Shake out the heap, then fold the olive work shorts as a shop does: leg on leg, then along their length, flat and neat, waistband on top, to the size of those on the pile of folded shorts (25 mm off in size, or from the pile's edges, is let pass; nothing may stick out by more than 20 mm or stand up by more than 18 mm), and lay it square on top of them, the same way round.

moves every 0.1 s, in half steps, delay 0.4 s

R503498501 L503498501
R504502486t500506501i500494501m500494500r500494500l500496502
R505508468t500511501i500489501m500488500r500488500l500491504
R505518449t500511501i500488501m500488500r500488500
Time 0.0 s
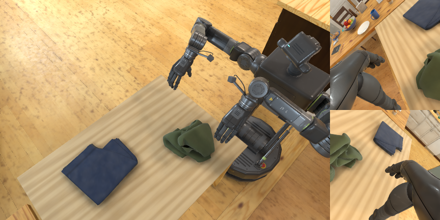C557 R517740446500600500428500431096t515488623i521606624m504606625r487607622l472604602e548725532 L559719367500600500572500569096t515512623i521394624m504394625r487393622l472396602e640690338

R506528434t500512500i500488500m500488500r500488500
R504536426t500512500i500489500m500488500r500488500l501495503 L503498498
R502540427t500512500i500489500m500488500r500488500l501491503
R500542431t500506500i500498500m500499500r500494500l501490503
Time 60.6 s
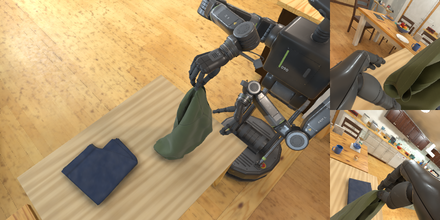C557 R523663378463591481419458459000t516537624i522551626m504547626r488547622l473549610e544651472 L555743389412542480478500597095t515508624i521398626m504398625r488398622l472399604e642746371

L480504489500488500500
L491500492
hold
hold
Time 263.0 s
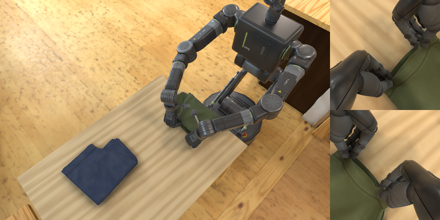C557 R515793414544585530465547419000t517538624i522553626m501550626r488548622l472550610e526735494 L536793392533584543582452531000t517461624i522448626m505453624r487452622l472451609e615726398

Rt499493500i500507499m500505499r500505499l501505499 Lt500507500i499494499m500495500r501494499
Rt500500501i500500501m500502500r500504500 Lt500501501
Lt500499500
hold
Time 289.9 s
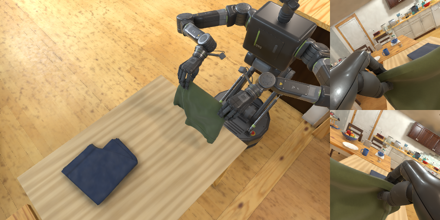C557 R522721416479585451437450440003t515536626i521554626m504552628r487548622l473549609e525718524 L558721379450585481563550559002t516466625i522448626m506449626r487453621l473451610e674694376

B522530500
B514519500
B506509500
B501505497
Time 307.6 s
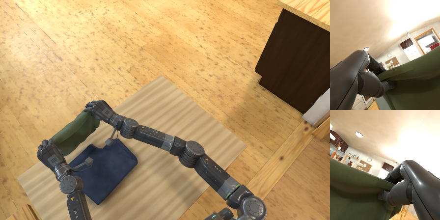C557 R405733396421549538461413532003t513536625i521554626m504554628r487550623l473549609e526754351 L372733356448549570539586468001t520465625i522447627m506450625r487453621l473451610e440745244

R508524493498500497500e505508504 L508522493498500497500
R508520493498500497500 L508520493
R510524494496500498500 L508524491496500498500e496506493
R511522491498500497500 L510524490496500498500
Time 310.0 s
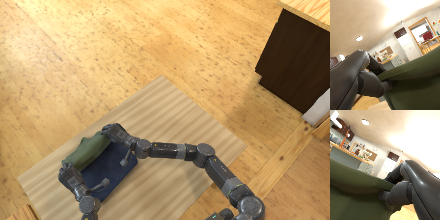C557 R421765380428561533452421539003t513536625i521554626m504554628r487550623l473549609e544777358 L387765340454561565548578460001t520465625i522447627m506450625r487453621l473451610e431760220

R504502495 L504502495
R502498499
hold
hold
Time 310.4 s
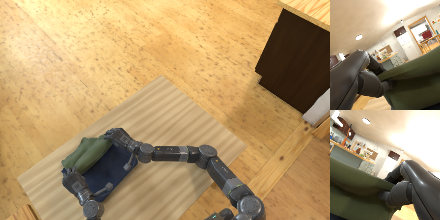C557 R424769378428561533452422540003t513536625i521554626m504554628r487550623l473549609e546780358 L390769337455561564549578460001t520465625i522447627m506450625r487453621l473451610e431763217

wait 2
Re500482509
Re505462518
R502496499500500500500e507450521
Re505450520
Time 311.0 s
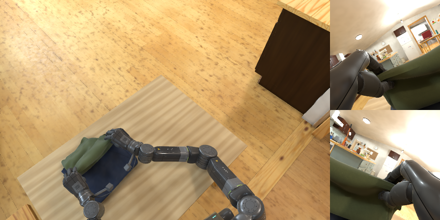C557 R424769378428561533452422540003t513536625i521554626m504554628r487550623l473549609e546780358 L391769337455562564549578460001t520465625i522447627m506450625r487453621l473451610e431763217

Re504448519
Re502448515
Re501446511
Re499448507
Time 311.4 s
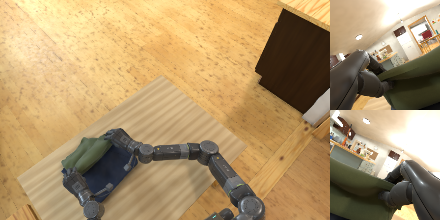C557 R423769377428561533452422540003t513536625i521554626m504554628r487550623l473549609e548771362 L391769337455561564549578460001t520465625i522447627m506450625r487453621l473451610e431763217

R502496499e499460505
R503498501e497480502
hold
hold
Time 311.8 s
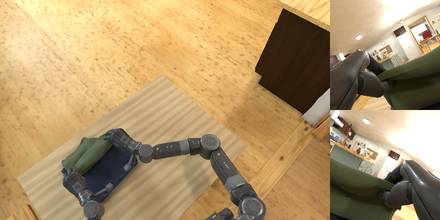C557 R423769377428561533452422540003t513536625i521554626m504554628r487550623l473549609e549761364 L391769337455561564549578460001t520465625i522447627m506450625r487453621l473451610e431763217

hold
hold
R508504493 L506504494
R514512488 L512512489
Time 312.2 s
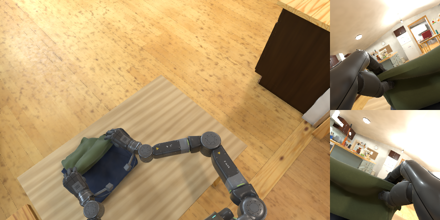C557 R424769378428561533451422540003t513536625i521554626m504554628r487550623l473549609e549758365 L391769337455561564549578460001t520465625i522447627m506450625r487453621l473451610e431763217

R521522484497500499500 L520522482499500498500
R521526481 L523524480
R523526480 L526526481
R525526479499500498500 L523526480499500498500
R525524479 L523526480e500510484
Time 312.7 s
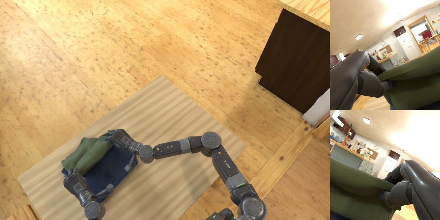C557 R425771376428562533451422540003t513536625i521554626m504554628r487550623l473549609e551760365 L392771336455562564549578460001t520465625i522447627m506450625r487453621l473451610e431765215

R523522480 L524522482
R522522483 L524522482497500499500
R522520483499500498500e513506502 L523522480
R521520481 L524518482
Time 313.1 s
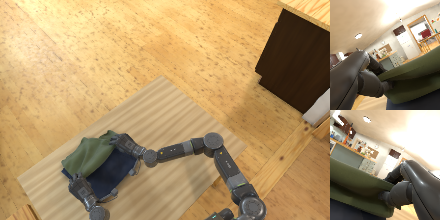C557 R430777372429563532451423541003t513536625i521554626m504554628r487550623l473549609e554763366 L396777332455563564550577460001t520465625i522447627m506450625r487453621l473451610e431768211

R523518480499500498500 L523518480499500498500
R523518480 L521516481
R522514483499500498500 L521514481499500498500
R522510483 L524510482
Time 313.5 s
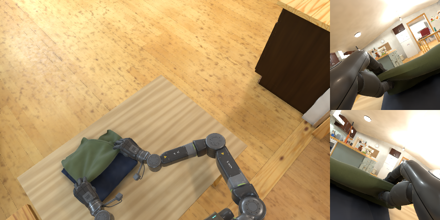C557 R435782368429563532450424541003t513536626i521554626m504554628r487550623l473549609e557765367 L402782328456563563550576459001t520465625i522447627m506450625r487453621l473451610e432771208

R523508480499500498500 L523508480499500498500
R523508480 L523508480
R523508480499500498500e509500504 L524508482496500498500e499498489
R519506485 L519504485e498496492
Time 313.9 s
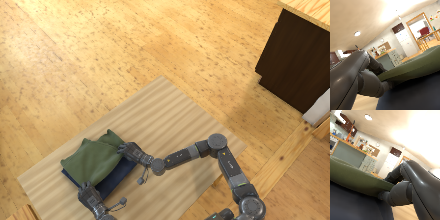C557 R439785365430564531449425542003t513536626i521554626m504554628r487550623l473549609e560768367 L405785325456564563551575458001t519465625i522447627m506450625r487453621l473451610e432773204

R514504488 L514502488e499498494
R508504493498500497500 L509504492e501502497
hold
hold
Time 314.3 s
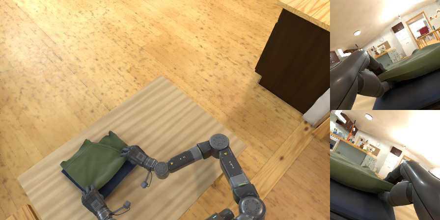C557 R443787362430565531449425542003t513536625i521554626m504554628r487550623l473549609e562768368 L410787321457565562552575458001t519465625i522447627m506450625r487453621l473451610e432773202

hold
R505502497 L505502497
R508502493 L508502493
R510502490 L511502491
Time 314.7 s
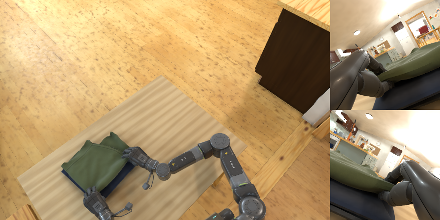C557 R444787361431565531449425542003t513537625i521554626m504554629r487550623l473549609e563768368 L411787320457565562552575458001t519465625i522447627m506449625r487453621l473451610e432773201

R512502489 L513502490
R514504488 L512502489
R514504488 L512502489
R513504486 L512502489
R511502487 L512502489
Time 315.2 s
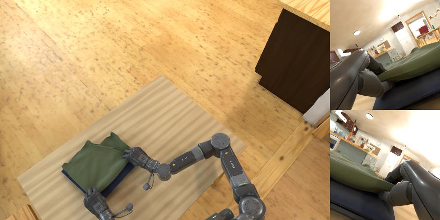C557 R445787360431565531449425542003t513536625i521554626m504554628r487550623l473549609e564768368 L412787319457565562552575458001t519465625i522447627m506449625r487453621l473451610e433774200

R510502490 L510502490
R508502493 L509502492
R504504495
hold
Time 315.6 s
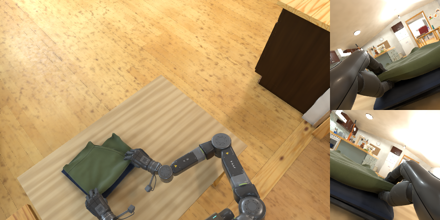C557 R447787357431565531449425542003t513537625i521554626m504554629r487550623l473549609e565769368 L414787317457565562552575458002t519465625i522447627m506449625r487453621l473451610e433774198

hold
R502500496t508547474i498474487m502480489 L503500498t502455474i496529485
R502498496t506533484i499485492m501490493r500505500l498507501 L503498498t500467484i498517492m499503496r499492502l498494501
R503496498t503505496i500510500m500512499r499521501l497519502 L502494499t497497497i499494499m498487500r499482502l497480501
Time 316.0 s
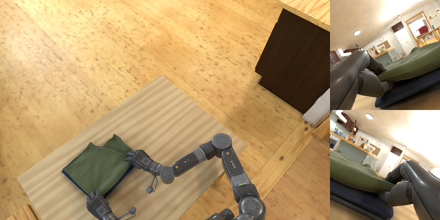C557 R448787357431565531449425542003t513537625i521554626m504554629r487550623l473549609e565769368 L415787316457565562552574458002t519465625i522447627m506449625r487453621l473451610e433774198

R502494499t502480499i500524500m501520497r499529500l499526500 L502494499t495519500i499480500m498476500r499474501l499472500
R502492499t502475500i500519499m500523499r501521499 L503490498t495523500i498480499m499479500r500477499l501476499
R502490496t501474500i500518498m500516498r502508498 L504490495t497524500i498478498m500482500r501486499
R506496494500500500500t501482499i500507499m500506499r501503498l502508499 L506496494t498521499i499490499m500493500r501493499l502494499
R508498493t500485499i500503500r500502499 L508500493t498518498i500496500l501498499
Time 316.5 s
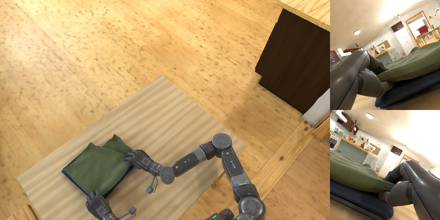C557 R449787356431566530448426543013t514536624i521564626m504565627r486568624l470566611e565769368 L415787316457566562552574457013t517466624i522440626m504437625r486436623l470433611e433774198

R509498492t500488500i500499501 L509500492500500500500t498517499
R511498491t499489500 L511500491i500501500e499494494
R513496490t499491501i500499500 L512498489i500501500
R513496490t499493501 L514498488
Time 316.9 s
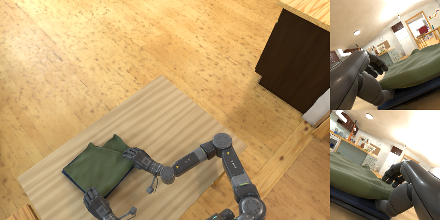C557 R449785356431565531448426542047t516518623i521580625m504579625r488577622l472579610e566768368 L416785315457566562552574457045t515481623i521420625m504421625r487422622l472420610e433773197

R514496488 L514500488
R514496488t499497501e504494502 L515498489t499508501
R515494489t500498501 L515494489t500504501
R516490488t500506500 L516490488t501492501
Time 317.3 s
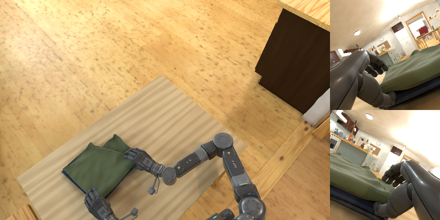C557 R451784354431565531448426543053t515511623i521578626m504579625r487579621l473581609e567768368 L418784314457565562552574458051t515488623i521421625m504421625r487421622l473419609e432772196

R517494486t500507500 L515494487t501490501
R515496487t500506500 L515496487t501490501
R515498487t500503500 L515496487
R515498487t500502500 L515498487
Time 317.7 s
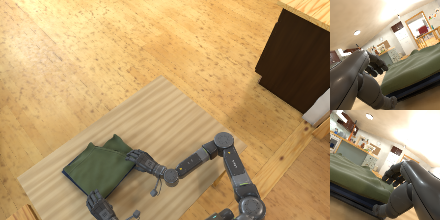C557 R454783352431566530448426542056t515508625i521578625m504579625r487579621l473581609e568767369 L421783311457566562552574457059t514496624i521422626m504421625r487421622l473419609e433772194

R517498486 L518498487
R517496486 L518498487
R517494486 L517494486
R517490486 L516490484
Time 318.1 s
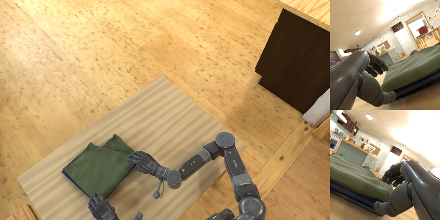C557 R457783349431566530448426543049t515514625i521578625m504579625r487579621l473581609e569768369 L424783309457566562552574458048t515485625i521422626m504421625r487421622l473419609e433773192

R519490485e504492502 L519488485e499490494
R518490487 L518488487
R511492491 L513492490
hold
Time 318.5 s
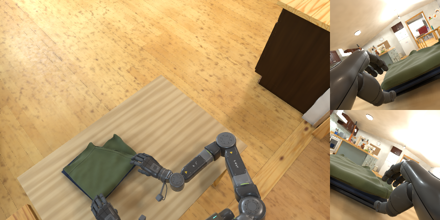C557 R460782346431566531448426542049t515515625i521578625m504579625r487579621l473581609e571768369 L427782306457566562552574458048t515485625i521422626m504421625r487421622l473419609e433773191

hold
R502498499 L500498500
hold
R503492501497500499500 L500492500499500498500
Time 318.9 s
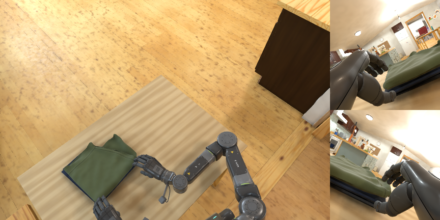C557 R463781344431566531448426542049t515515625i521578625m504579625r487579621l473581609e571767369 L430781304457565562552574458048t515485625i521422626m504421625r487421622l473419609e433772190

R501486502495498496500 L500484500497502495500
R502474503492498493500 L497474499494502490500
R504466507490498490500 L496466498492502486500
R504460511486498487500 L494462497491502484500
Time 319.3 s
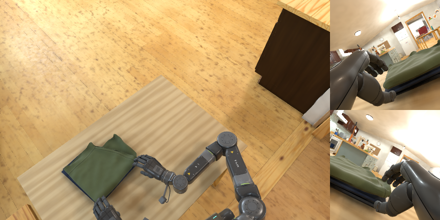C557 R463781344431566530448426543049t515515625i521578625m504579625r487579621l473581609e571767369 L430781304457566562552574457048t515485625i521422626m504421625r487421622l473419609e433771190

R503460514486498487500 L490460499491502484500
R502460515486498487500 L488460500491502484500
R500460516486498487500e507458505 L487458498490502483500
R501460518486498487500e506456503 L485458497490502483500
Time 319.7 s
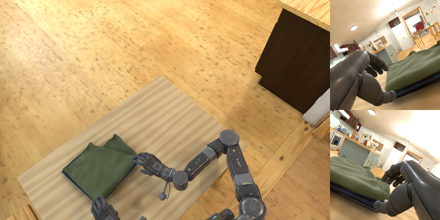C557 R464774346436574523442435548049t515515625i521578625m504579625r487579621l473581609e573761371 L429774304465573558558566452048t515485625i521422626m504421625r487421622l473419609e432766190

R502458520486498487500 L485458497491502484500
R503458521486498487500 L485460497491502484500e497460502
R503456521486498487500 L483458498490502483500
R501456522484496488500 L480456497490504483500
